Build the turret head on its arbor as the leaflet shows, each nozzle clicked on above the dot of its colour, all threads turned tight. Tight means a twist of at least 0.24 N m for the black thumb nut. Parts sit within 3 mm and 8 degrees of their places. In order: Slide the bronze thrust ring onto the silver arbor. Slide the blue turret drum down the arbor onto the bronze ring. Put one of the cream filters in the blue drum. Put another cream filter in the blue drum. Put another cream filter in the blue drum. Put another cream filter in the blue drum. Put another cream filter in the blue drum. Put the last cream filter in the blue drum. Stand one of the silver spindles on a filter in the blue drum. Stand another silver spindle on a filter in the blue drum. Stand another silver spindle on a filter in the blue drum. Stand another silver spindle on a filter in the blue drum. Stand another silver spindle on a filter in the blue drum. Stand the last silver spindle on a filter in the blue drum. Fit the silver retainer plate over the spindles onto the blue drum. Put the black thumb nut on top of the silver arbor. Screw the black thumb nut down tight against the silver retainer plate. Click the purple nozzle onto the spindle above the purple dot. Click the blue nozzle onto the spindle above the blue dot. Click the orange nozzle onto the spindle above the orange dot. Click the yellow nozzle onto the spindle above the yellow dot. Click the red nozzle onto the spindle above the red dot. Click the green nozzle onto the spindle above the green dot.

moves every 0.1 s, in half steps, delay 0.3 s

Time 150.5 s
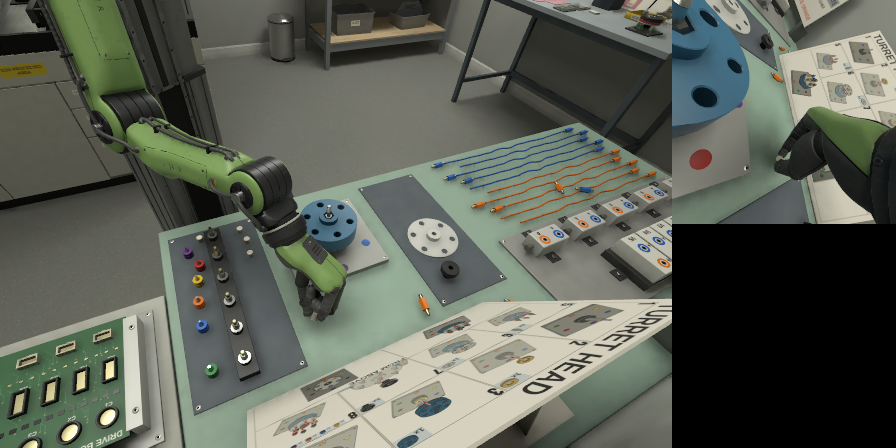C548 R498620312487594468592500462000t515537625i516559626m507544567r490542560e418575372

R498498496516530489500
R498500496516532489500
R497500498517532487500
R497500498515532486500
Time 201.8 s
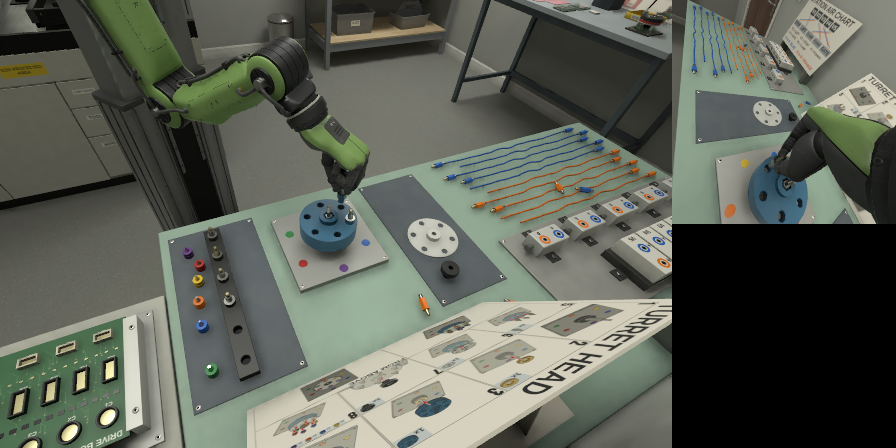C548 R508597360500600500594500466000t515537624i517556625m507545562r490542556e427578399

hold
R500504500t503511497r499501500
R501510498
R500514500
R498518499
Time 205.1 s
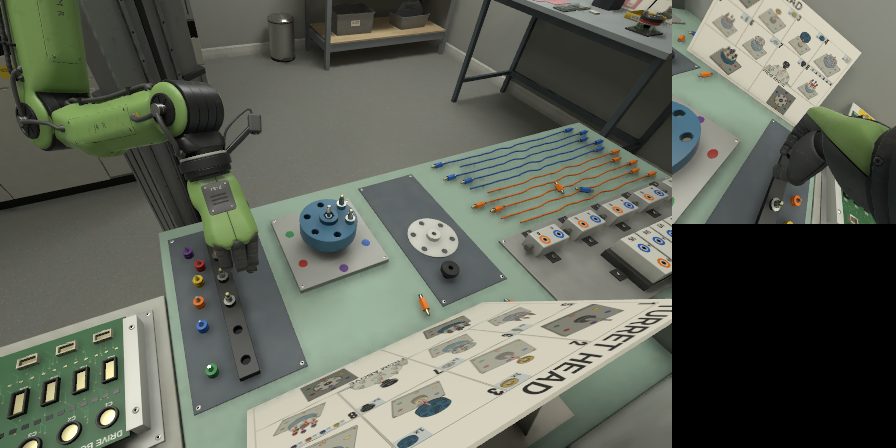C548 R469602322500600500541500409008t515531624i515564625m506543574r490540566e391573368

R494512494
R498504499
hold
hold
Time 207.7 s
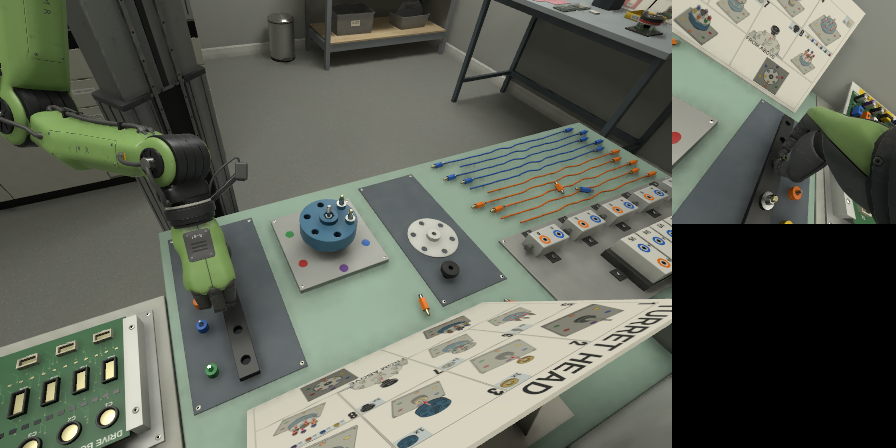C548 R463616315500600500536500407000t515536624i517556625m506543572r490540563e385571367

R537434524500492500500
R554450535500478500500m500500497r500501497
R565468544500468500500
R572480548500464500500m500500497r500501498
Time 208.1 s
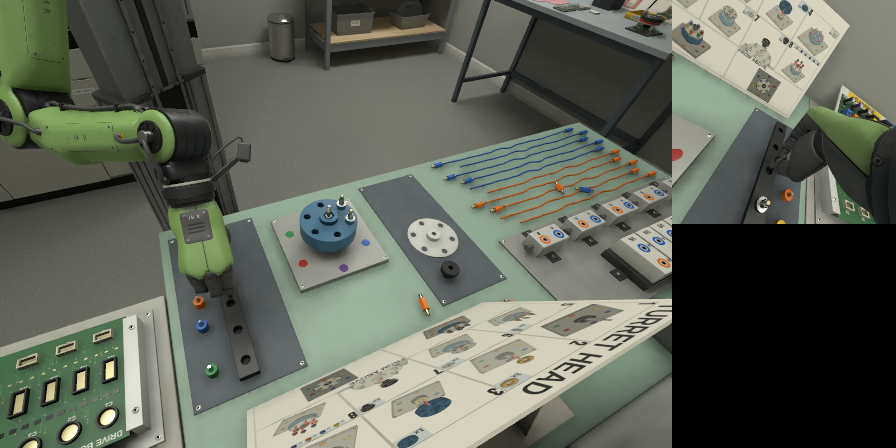C548 R466604317500600500532500405000t515536624i516556625m506544568r490540559e390571365

R575488550500462500500
R578490549500462500500m500501498r500501499
R579490550500462500500
R580490553500464500500
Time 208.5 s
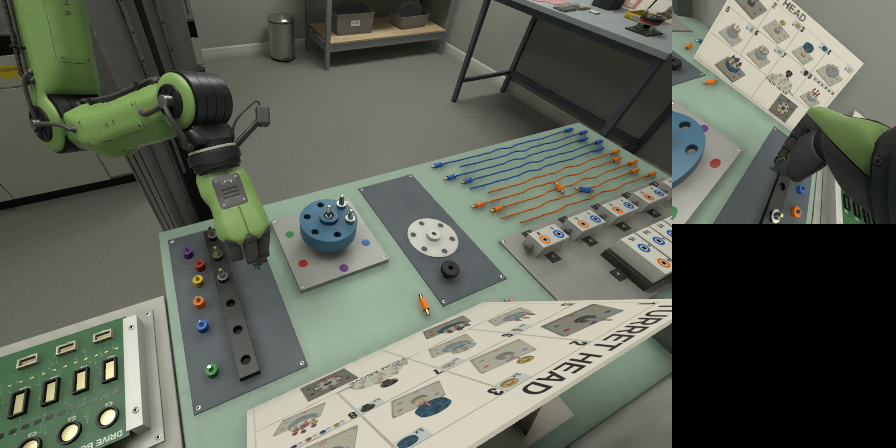C548 R479597325500600500553500415000t515536624i516556625m506544565r490542557e402576372

R578494552500464500500
R575498550500468500500
R560506541501474498500
R539512528501482498500
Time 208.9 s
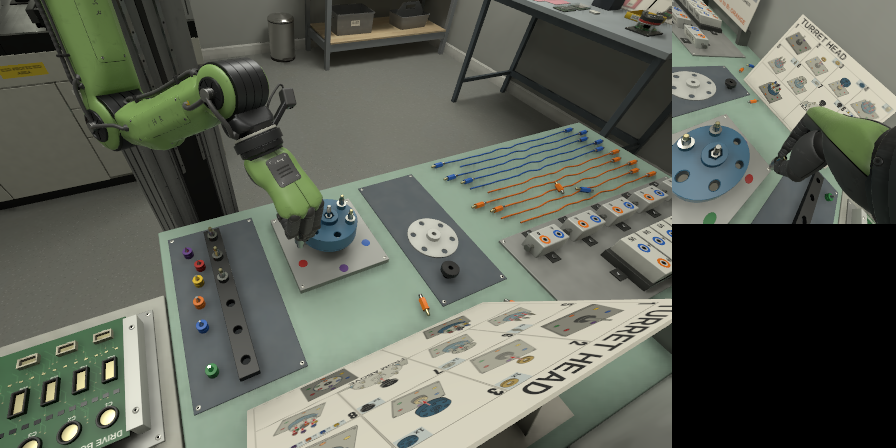C548 R493596334500600500571500430000t515536624i516556625m506545564r490542556e414577378

R518512516
R508506507
hold
hold
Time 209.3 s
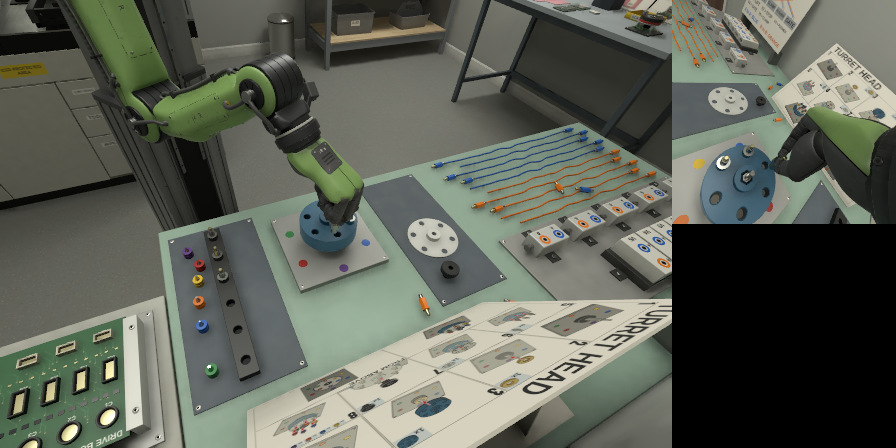C548 R505597342500600500584500445000t515536624i516556625m506545564r490542556e424577385

Rt502511497m500500499r500501500
R500502500
R500506500
R500512500500498500500
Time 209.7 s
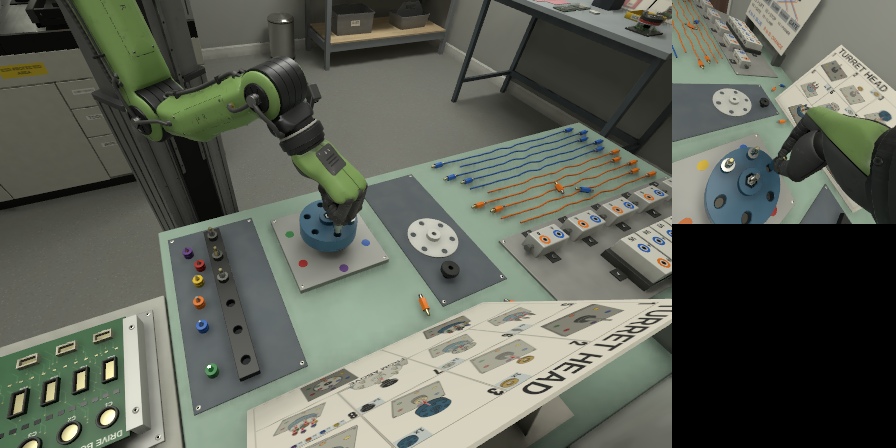C548 R506597343500600500584500446000t515536624i516556625m506545563r490543556e425577386

R500516500
R500520500
R500522500500500500500
R500518500
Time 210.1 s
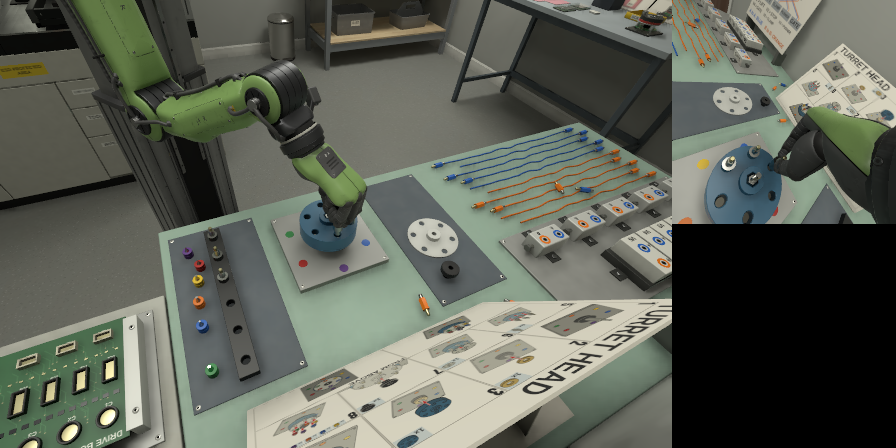C548 R506600343500600500584500446000t515536624i516556625m506545563r490543556e424577386

hold
hold
hold
R500502500t501505498i500495498
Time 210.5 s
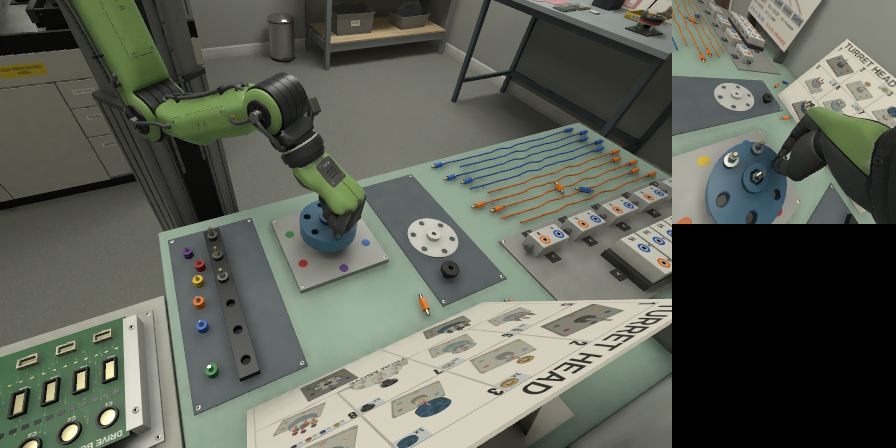C548 R506603343500600500584500446000t516536624i516556625m506545563r490543556e423578387

Rt501500500i500499500
Rt500498500i500501500
R500496500t500497500i500503500
R492482498500502500500t500496500i500504500
R481468493500506500500t500496500i500505500m500500502r500499502
R455472485500514500500i499504500m500497504r500498506
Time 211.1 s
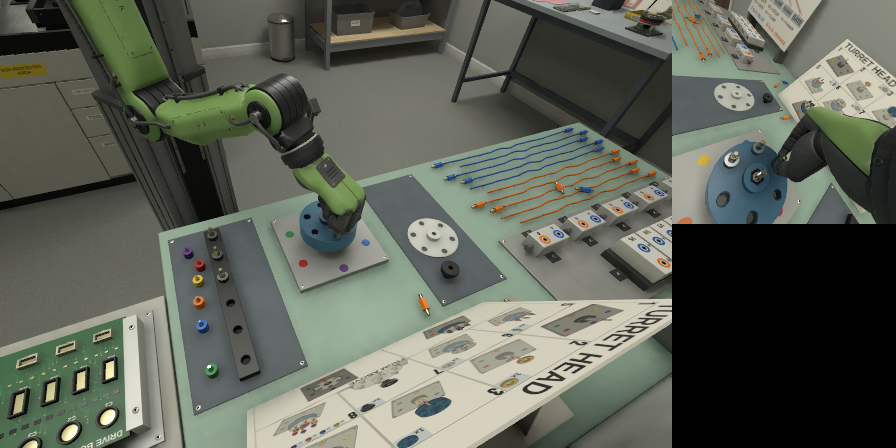C548 R506603343500600500584500446002t516534625i516557625m506545563r490543556e423578387

R433484476500522500500m500500505r500497507
R415500470500530500500m500500504r500498506
R406510467500532500500m500502505r500499504
R401516466500534500500m500500506
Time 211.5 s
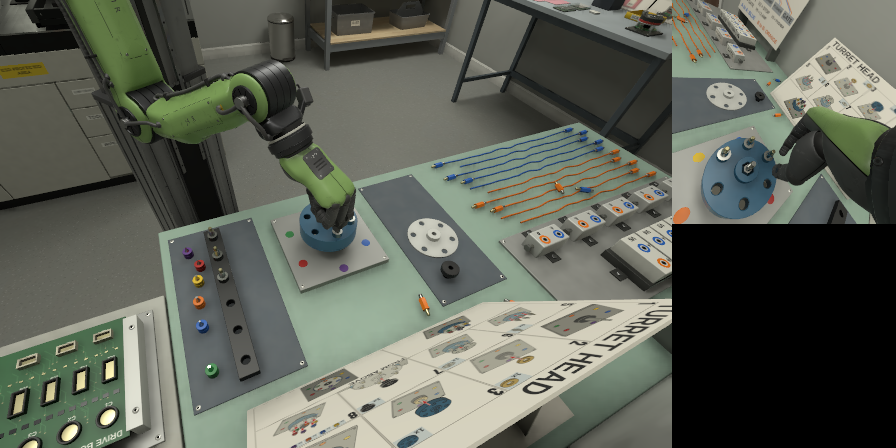C548 R500598341500600500580500440008t516530624i516562625m506543566r490542560e421578385

R401516466500536500500
R401516466502536501500m500499503r500500501
R404518466501536503500
R414524469499532502500
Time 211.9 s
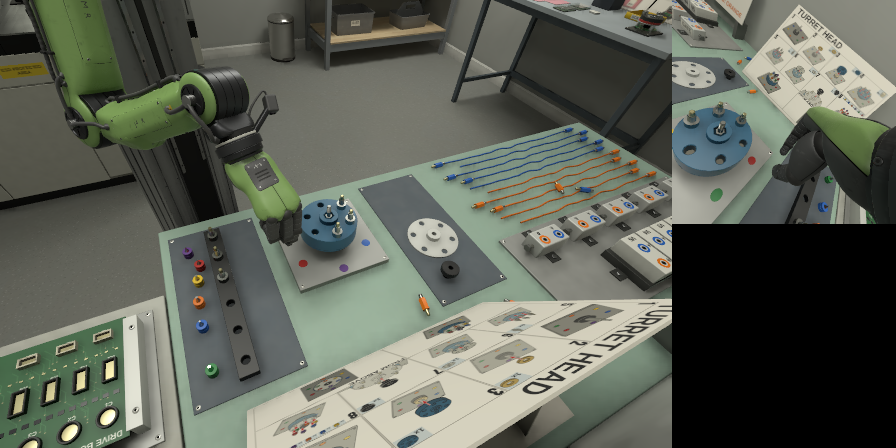C548 R481600334501600500564499423009t516530624i515563625m506544572r490540565e402578379

R429528474500524500500
R454528484500514500500
R477524491
R493514496
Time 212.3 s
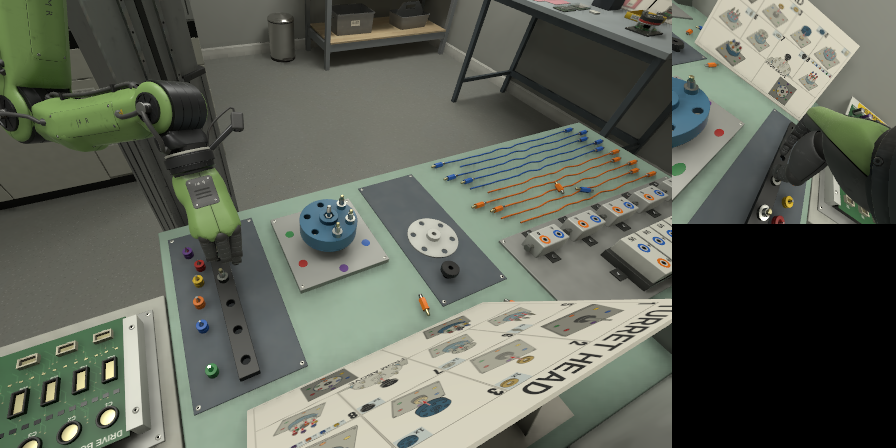C548 R460606327501600500542500409008t516530624i515563625m507543574r490540566e379571371

hold
hold
hold
R502518501500494500500t500498500i500502500
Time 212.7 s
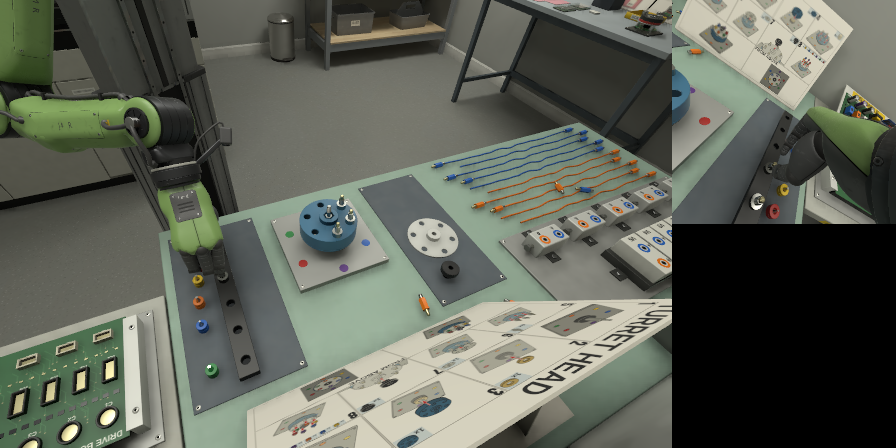C548 R457609326500600500540500408008t516530624i515563625m507543574r490540566e376570370

R502534501500490500500
R501536503500490500500
R500526500500492500500
R500514500
hold
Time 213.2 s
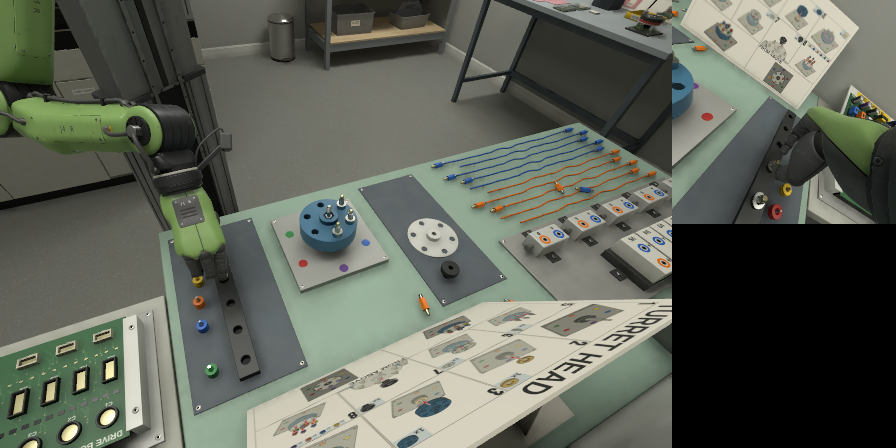C548 R458613326500600500544500410011t515528624i515565625m507543574r490540566e376570372

hold
Rt500505500i500496500
Rt500506500
Ri500495500
Rt499505500i500495500
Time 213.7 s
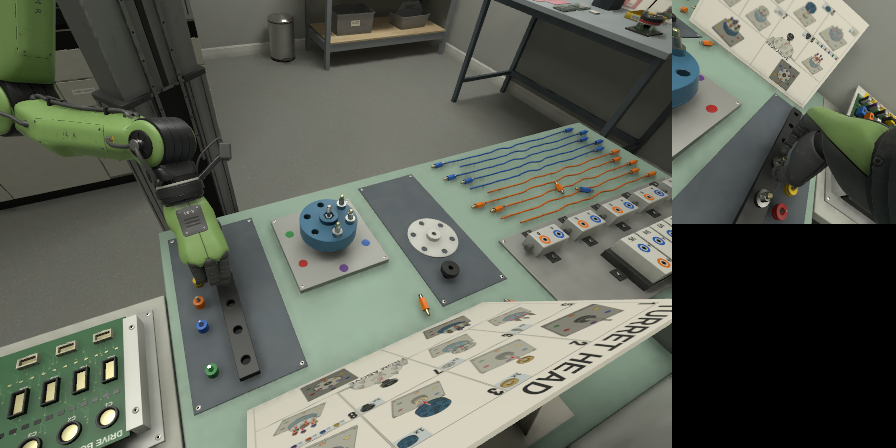C548 R458616326500600500546500411011t515528624i515565625m507543574r490540566e376571373

Rt499504500i500495500
Rt500505500i501495500
Rt500501500i500497500
Rt501505498i501495498
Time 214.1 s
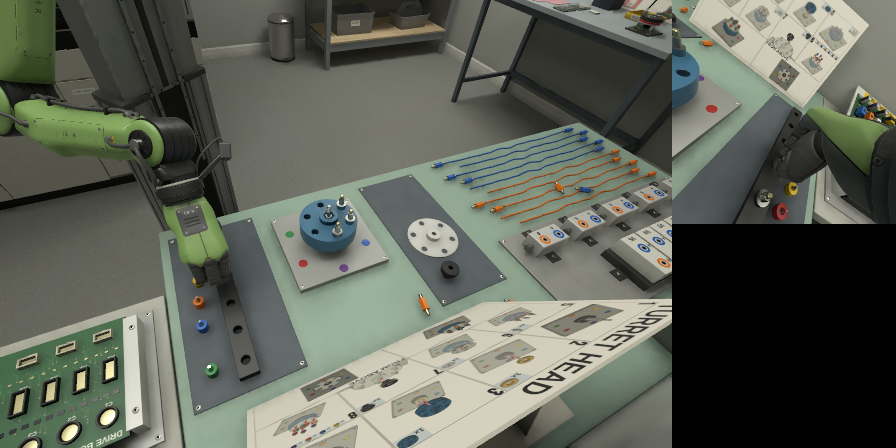C548 R458616326500600500546500411001t515535625i516559626m507543574r490540566e376571373

Rt501510496i502491496m500500497r500500497
Rt501513495i502489495
R500496500t501512496m500500497r500500497
R502474501500506500500t501511497m500500497r500500497
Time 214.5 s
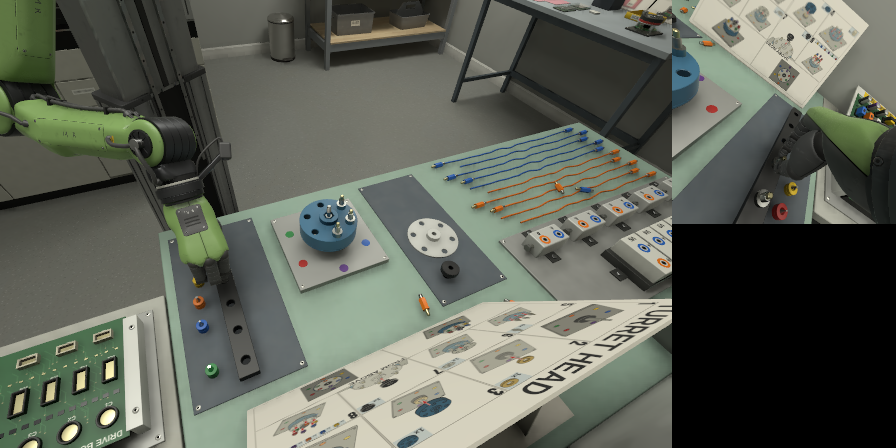C548 R458616326500600500546500411000t515536625i516557626m507543574r490540566e376571373

R502450504500510500500m500500497
R515432514m500500497r500500497
R529428525500498500500
R546440540500484500500i502490497m500500497r500501497
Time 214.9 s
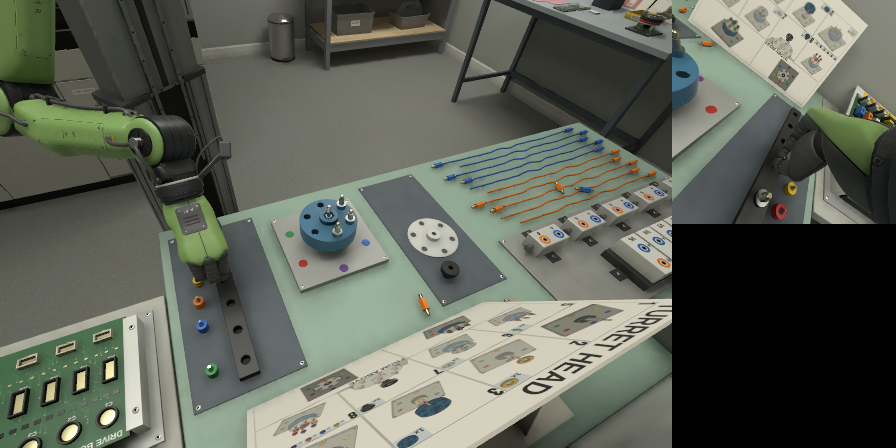C548 R458612326500600500544500410000t515537624i516557625m507544570r490540562e376570371

R559462550502470501500t501507497i501493498m500500497
R565478555501462503500t501504499i500496499
R568486557500460500500m500501499r500501500
R567490559501462498500m500501501r500501501
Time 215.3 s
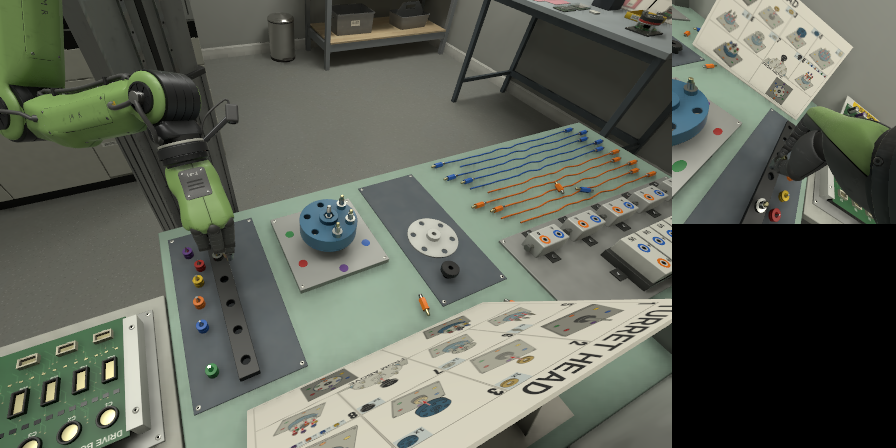C548 R464600332500600500549500413000t515537624i516557625m507544567r490541558e385574374

R569492560501462498500m500500501
R569492560500462500500
R569492560500462500500
R571496561500462500500
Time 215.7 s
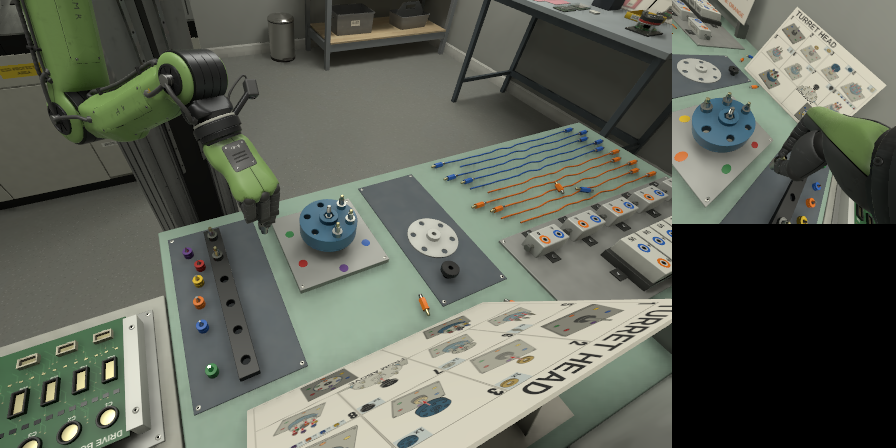C548 R478597344500600500571500430000t515536624i516557625m507545566r490542558e400579386

R567500559500464500500
R549508546500474500500
R530512527501484498500t501506498i501495498m500500501r500500501
R513510513
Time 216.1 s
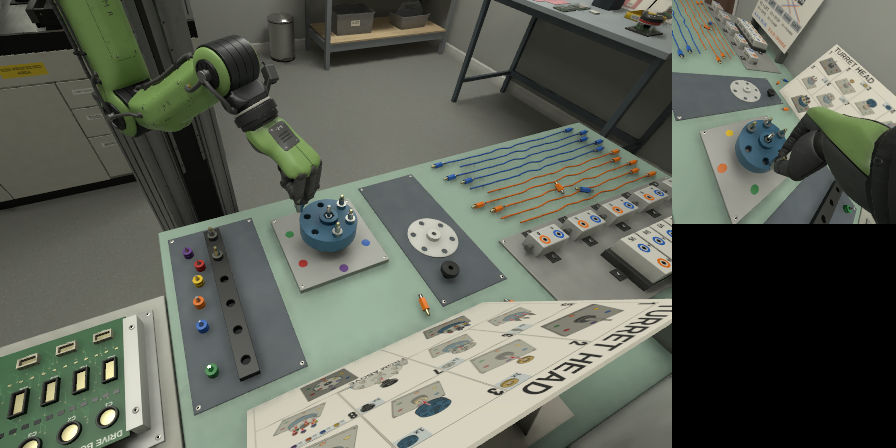C548 R493596356500600500588500452000t515536625i516557625m507544566r490542559e415580398

R504504505
hold
hold
R501504503
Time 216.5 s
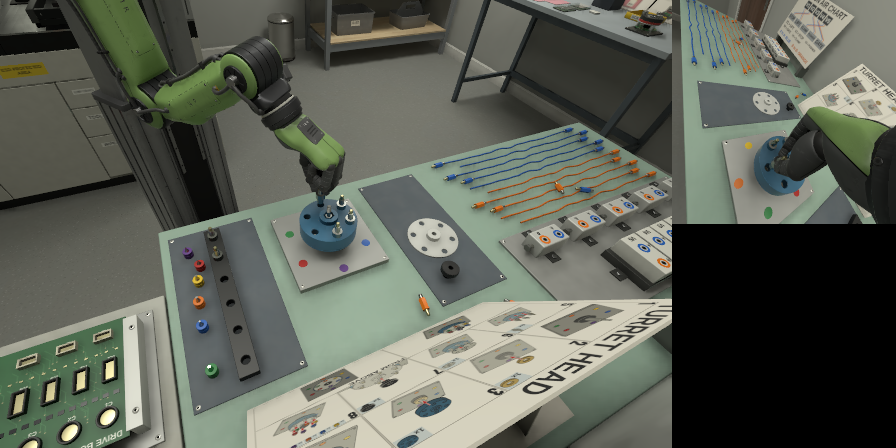C548 R498597361500600500592500461000t515537624i516557625m507544567r490542559e418580401

R500508504
R499514502
R499518502
R500522500
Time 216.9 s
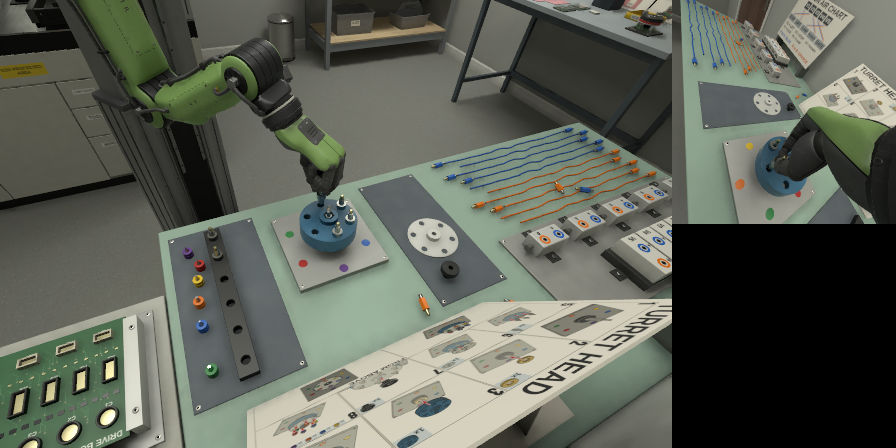C548 R498598362500600500592500461000t515537624i516557625m507544567r490542560e417580402

R500522500
hold
R500504500
hold
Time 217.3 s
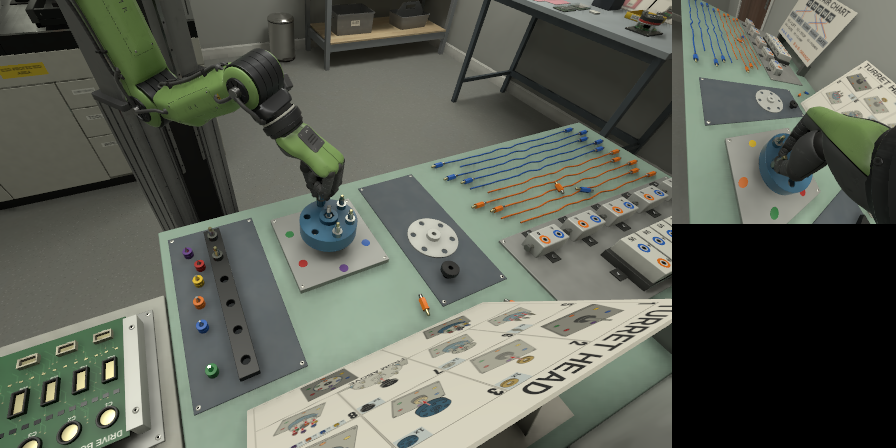C548 R498602362500600500592500461000t515537624i516557625m507544567r490542560e416580402

hold
hold
R500502500t500502499i500497499
Rt500501500i500500501
Rt500499500i500502500
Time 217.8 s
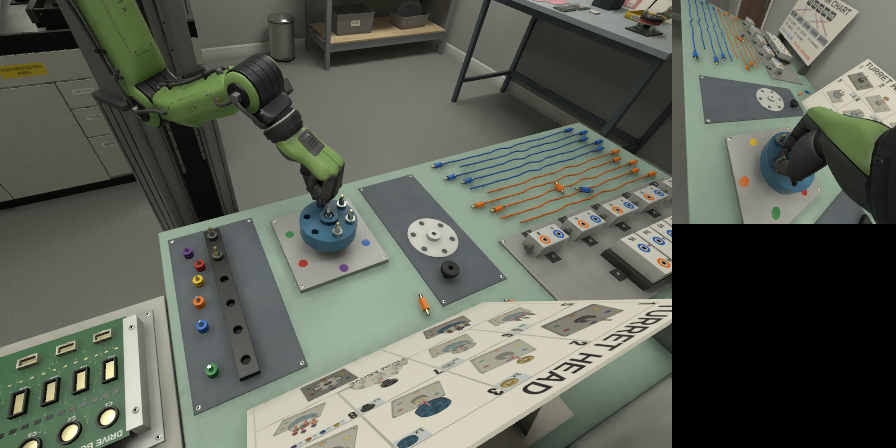C548 R498603362500600500592500461000t515537624i516557625m507544567r490542560e416580403

R498496499t500497500i500503500
R493476496500502500500t500496500i499504499
R485458491500506500500
R463460480500514500500t500497500i500502500m500500501r500500501
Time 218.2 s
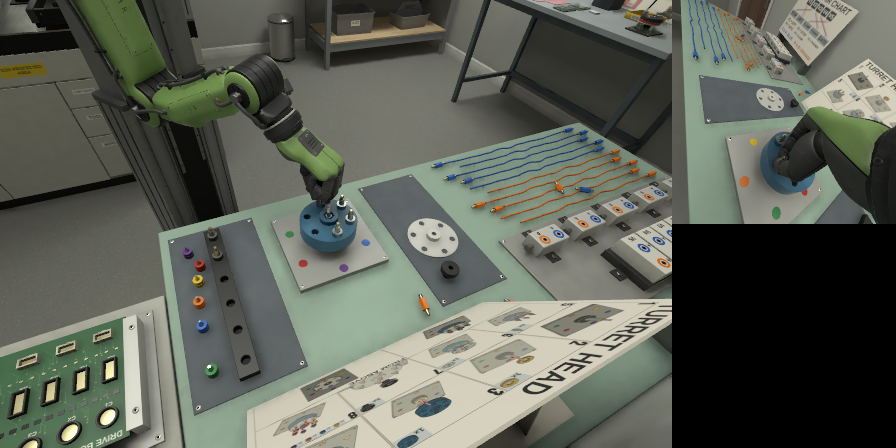C548 R498603362500600500592500461002t515535624i516559625m507544567r490542560e416580403

R441478469500524500500m500500502r500499503
R420498459500532500500i500501500m499501503r500499505
R410512452500536500500m499501503r500499504
R406518450500538500500m500500502r500499503
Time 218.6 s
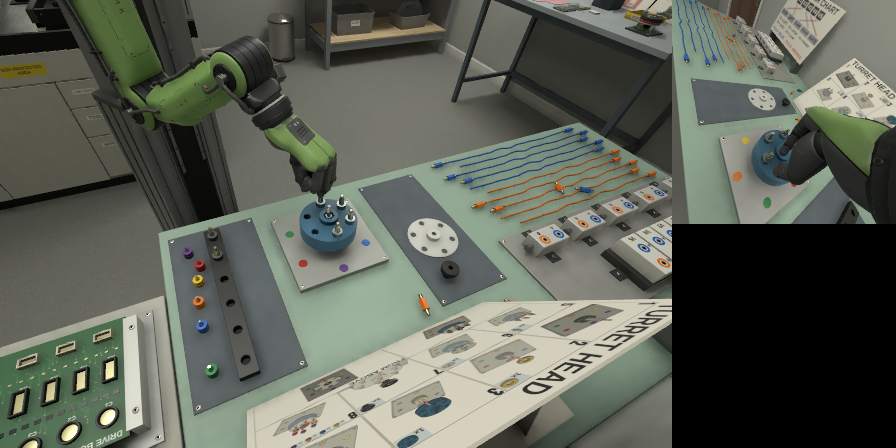C548 R491596358500600500588500452007t515531624i516562625m507544568r490542561e411581398

R406522450499538502500m500500502
R406522450499538502500m500500502
R408524451500538500500m500500502r500500501
R417528455500532500500m500500502
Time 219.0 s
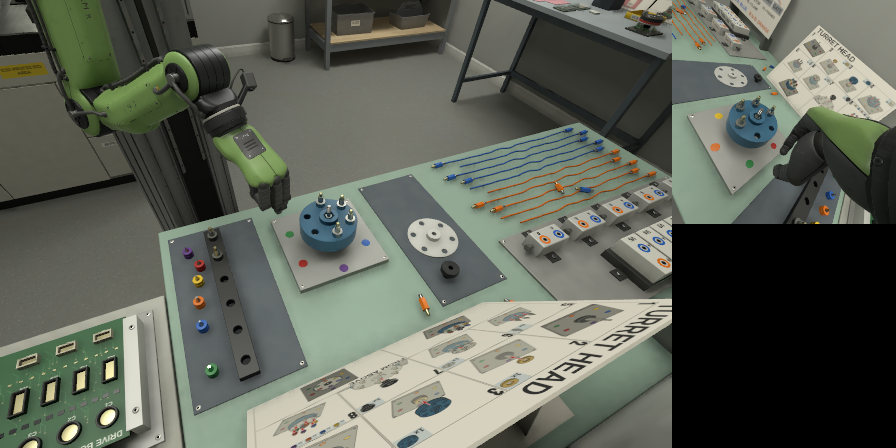C548 R474599349501600500574499433008t515531624i516563625m506544571r490540565e395580391

R432534461499524502500
R457532474499514502500m500499501
R479526488500504500500m500499501
R493514496
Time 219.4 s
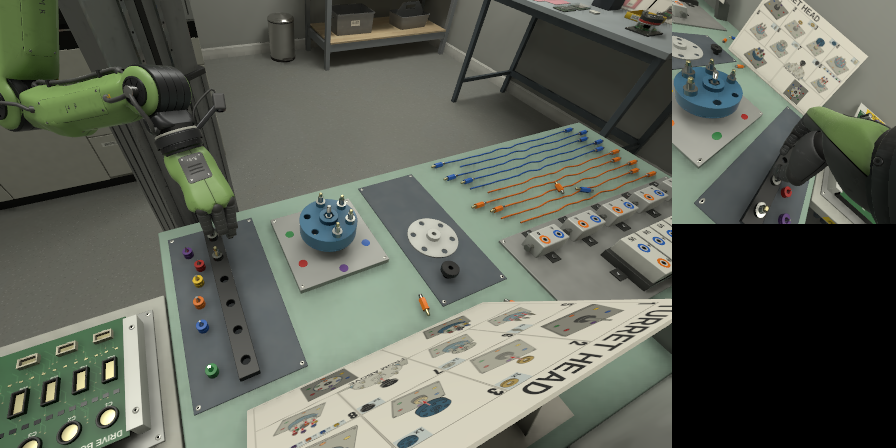C548 R455605339500600500554500416008t515531624i516563625m506544573r490540566e370570377

hold
R500500500
hold
R500502500t500498500i499502500
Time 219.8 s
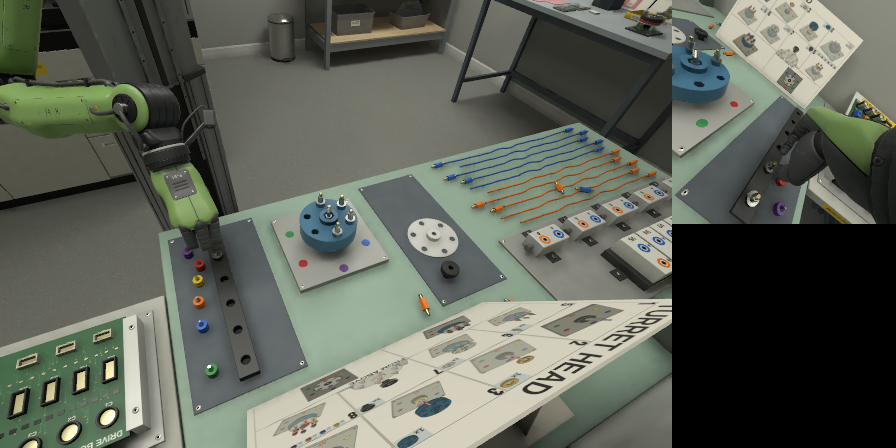C548 R452609338500600500553500415008t515531624i516563625m506543574r490540566e367568376

R502516501500496500500
R502532501500492500500
R502534501500492500500
R502528501500494500500
hold
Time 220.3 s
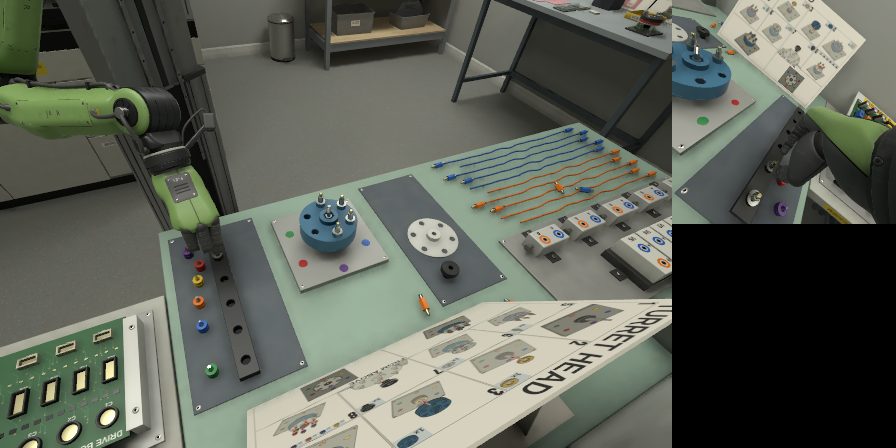C548 R452612338500600500555500417010t515529624i515565625m506543574r490540566e367568378

hold
R500500500
hold
Rt500504500i500497500
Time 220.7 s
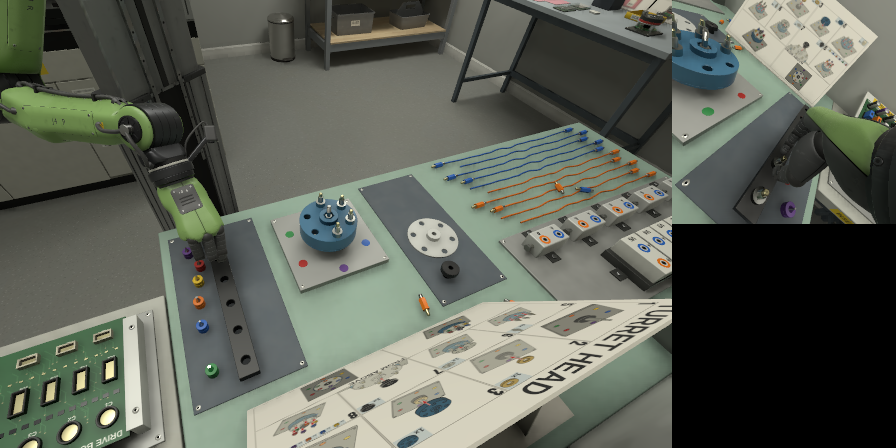C548 R453616338500600500557500418010t514529624i515565625m506543574r490540566e367569379

Rt500505500
Ri500496500
Rt500504500i500496500
Rt500504500i500496500
Rt500504500i500496500
Rt500504500i500496500
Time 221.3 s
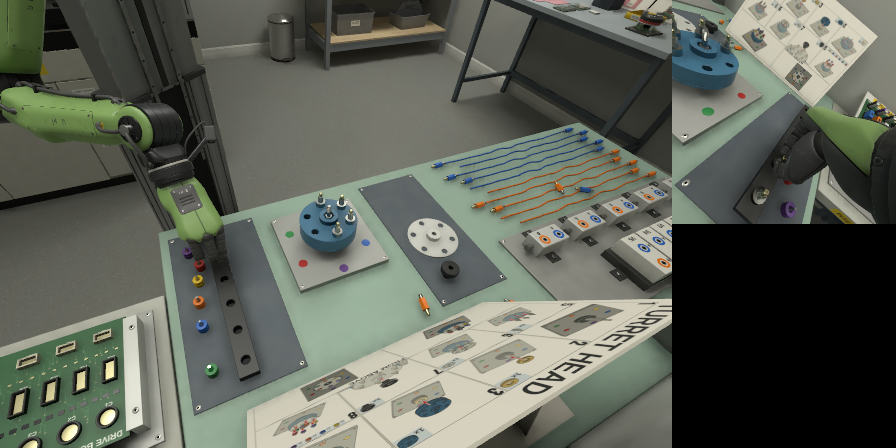C548 R453616338500600500557500418004t515533624i515561625m506543574r490540566e367569379

Rt501500500i500499500
Rt501504498i501496498m500500499r500500499
Rt501509497i501492497m500500497r500500497
R500496500t501512496i502490496
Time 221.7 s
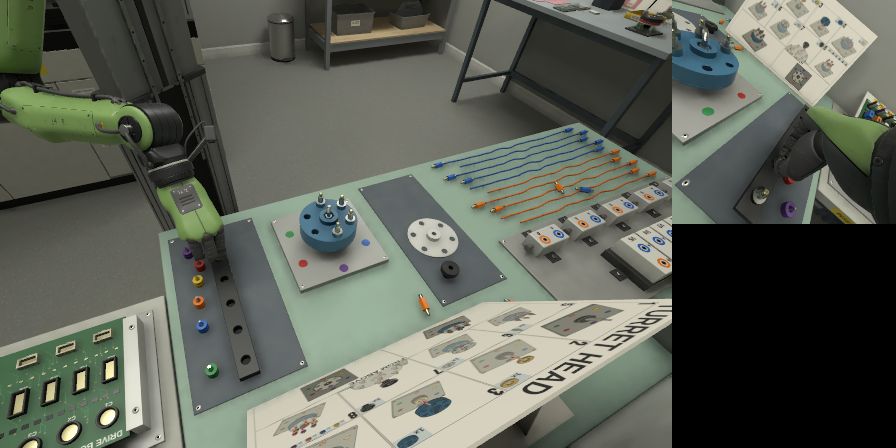C548 R452616338500600500557500418000t515536625i516558626m506543574r490540566e367569379

R500476500500504500500m500500497r500500497
R503454502500508500500m500500497r500500497
R515434502500510500500m500500497
R530428504500508500500m500500497r500500497
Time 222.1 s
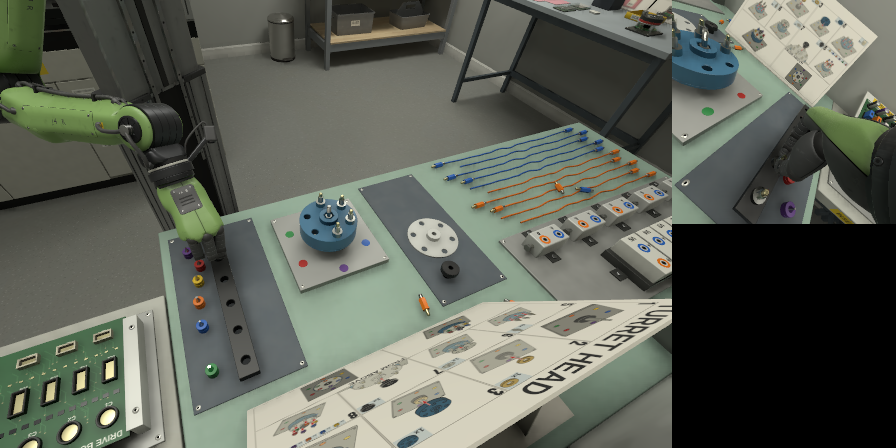C548 R452615338500600500557500418000t515537624i516557625m506544572r490540563e367568378

R556440508500496500500
R579456513502484501500m500500497r500501497
R592472514502476501500
R597480514500472500500m500500497r500501498
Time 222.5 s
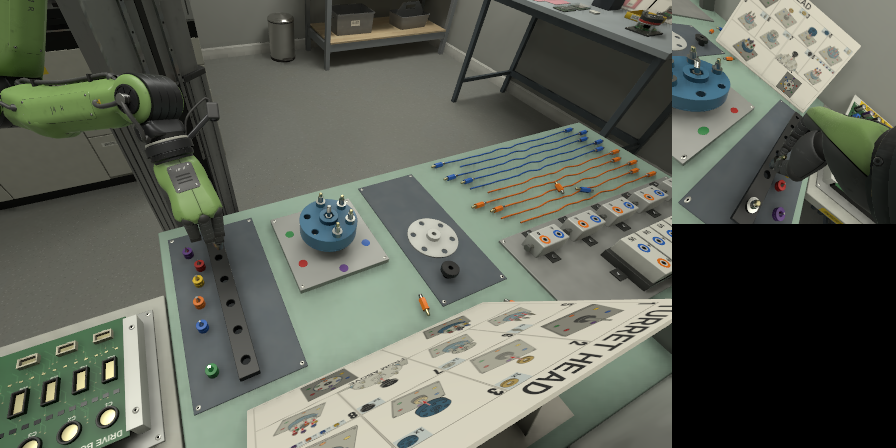C548 R457602338500600500552500415000t515537624i516557625m507544568r490540560e375572376

R598486515500470500500
R597488517500470500500m500501498r500501499
R591494515500472500500
R581500514499476497500
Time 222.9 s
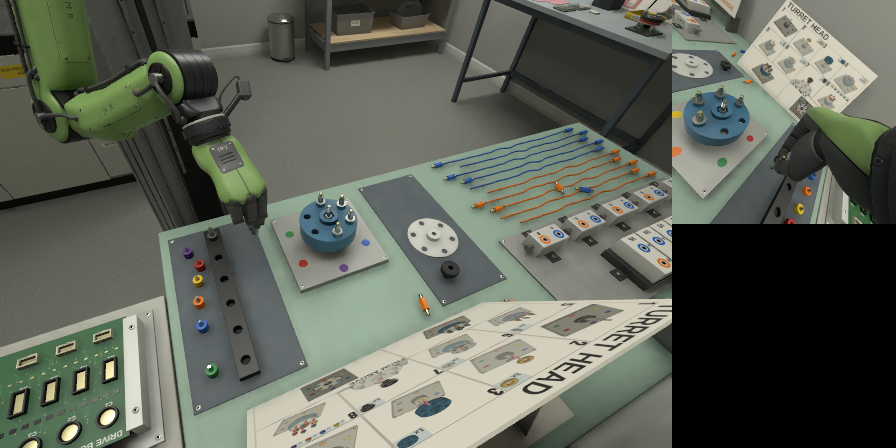C548 R476597341500600500566500425000t515537624i516557625m507544565r490541557e398578382

R557508511499484497500m500501499r500501499
R533512508501490498500
R512510503
hold
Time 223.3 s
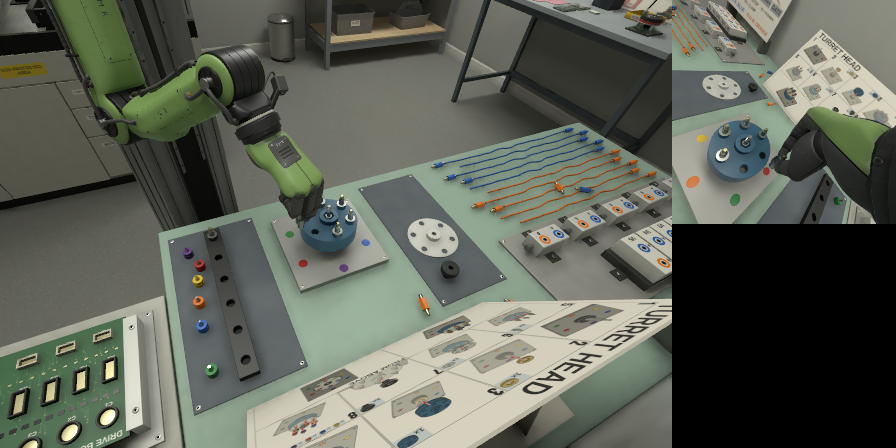C548 R494596344500600500579500439000t515537624i516557625m507545563r490542557e414579386

R500500500
hold
hold
R497504501
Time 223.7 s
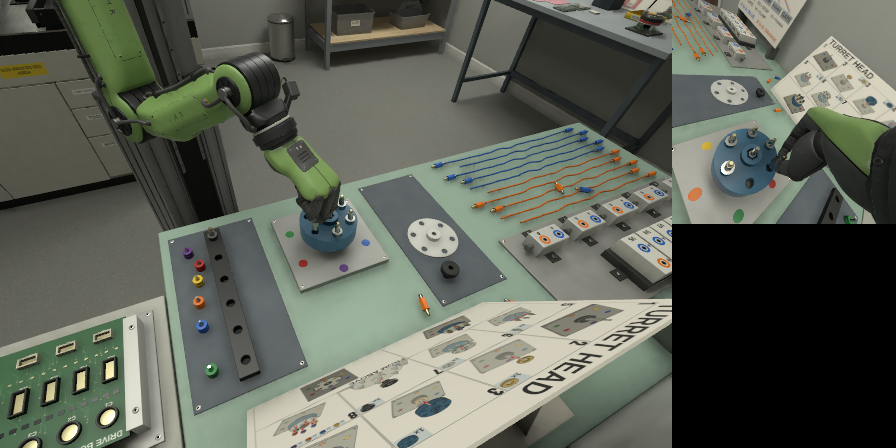C548 R496598344500600500581500441000t515537624i516557625m507546563r490543556e416579386

R497508501500500500500
R498514499
R500518500
R500522500
R500522500
R500514500
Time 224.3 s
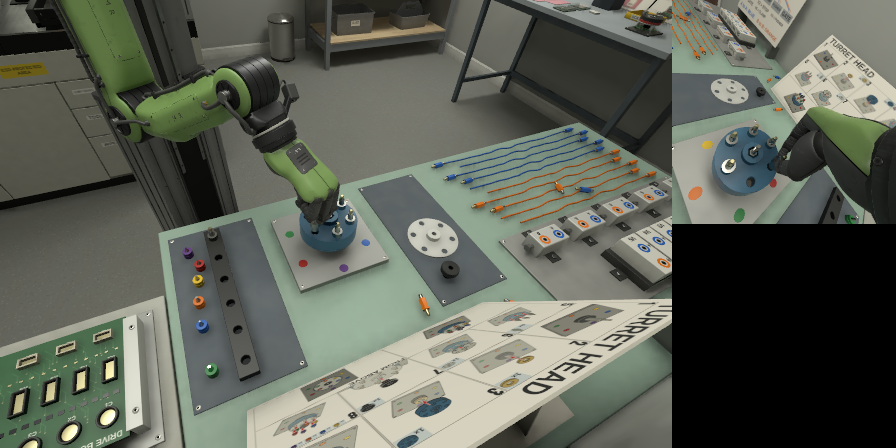C548 R496599344500600500581500441000t515537624i516557625m507546563r490543556e415579387

hold
hold
Rt502508498i501493498
R500502500t500503499i500498499
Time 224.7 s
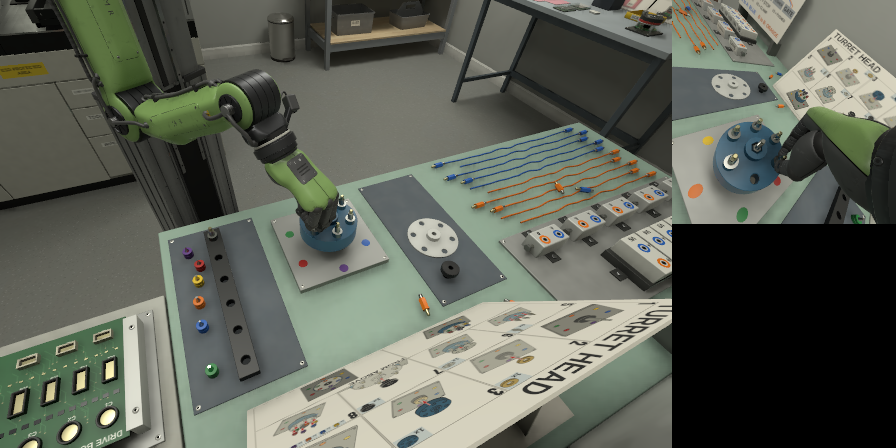C548 R496603344500600500581500441000t515537624i517557625m507546563r490543556e414579388

R500500500t500499500i500501500
R499496502t500498500i500502500
R495474501t500497500i500503500
R486456501500504500500t500497500
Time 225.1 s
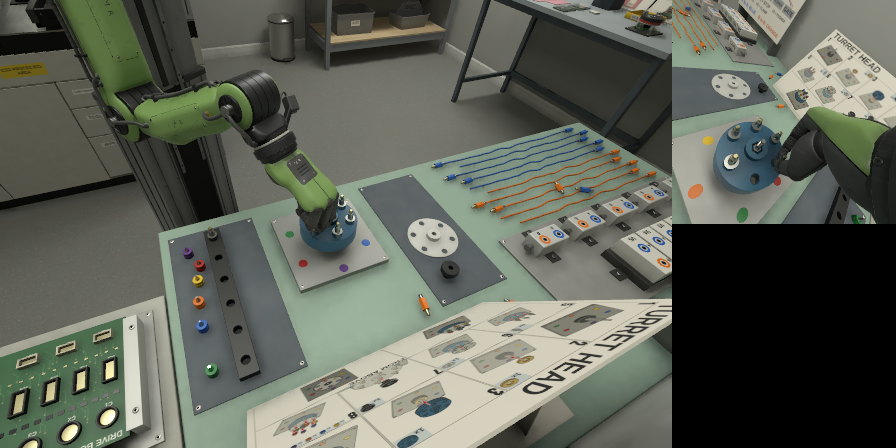C548 R496603344500600500581500441001t515536624i516558625m507546563r490543556e414579388

R464456502500508500500t500497500m500500501r500500501
R440470506500512500500t500497500i499501500m500498504r500498505
R418492509500516500500i499502500m500498508r500499505
R403510509500520500500m500499504r500499505
